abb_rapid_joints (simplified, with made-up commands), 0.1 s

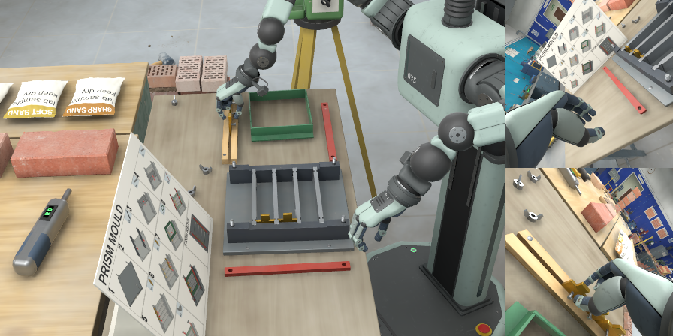R joints 137 35 18 116 40 19 -1, 507 -318 55, 0 -2 -100, 91 -40 0, 11, tips 13 23 104, 12 56 105, 5 37 62, -8 34 55. L joints 168 57 8 121 36 -2 -51, 467 329 148, 1 0 -100, -98 19 -1, 22, tips 13 -22 105, 17 -57 105, 3 -56 105, -11 -57 102. Torso joints 720. Base. Camera 996 1094 1065, -28 -73 -63, -92 40 -5
T_ROB_R: MoveAbsJ [136.9,34.8,18.4,116.4,40.3,19.4,-1.0], v10, fine, tool0;
T_ROB_R: g_MoveTo 10.8;
T_ROB_R: Set_thumb [12.7,22.9,104.1];
T_ROB_R: Set_index [12.5,55.7,105.4];
T_ROB_R: Set_middle [5.3,36.9,62.4];
T_ROB_R: Set_ring [-8.4,34.0,55.1];
T_ROB_L: MoveAbsJ [168.3,56.8,8.0,121.4,35.8,-2.1,-51.1], v10, fine, tool0;
T_ROB_L: g_MoveTo 21.7;
T_ROB_L: Set_thumb [12.6,-22.3,104.6];
T_ROB_L: Set_index [17.4,-56.8,105.4];
T_ROB_L: Set_middle [3.4,-56.4,105.4];
T_ROB_L: Set_ring [-10.8,-57.2,102.2];
Set_torso [719.5];
Set_base [0.0,0.0,0.0];

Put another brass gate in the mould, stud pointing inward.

T_ROB_R: MoveAbsJ [137.0,34.8,18.4,116.3,40.2,19.3,-1.0], v10, fine, tool0;
T_ROB_R: g_MoveTo 8.9;
T_ROB_R: Set_thumb [12.8,24.9,104.1];
T_ROB_R: Set_index [13.0,52.2,105.4];
T_ROB_R: Set_middle [5.2,37.0,62.6];
T_ROB_R: Set_ring [-8.3,34.2,55.0];
T_ROB_L: g_MoveTo 21.5;
T_ROB_L: Set_thumb [12.4,-22.3,104.6];
T_ROB_L: Set_middle [3.2,-56.0,105.4];
T_ROB_L: Set_ring [-10.8,-57.1,102.2];
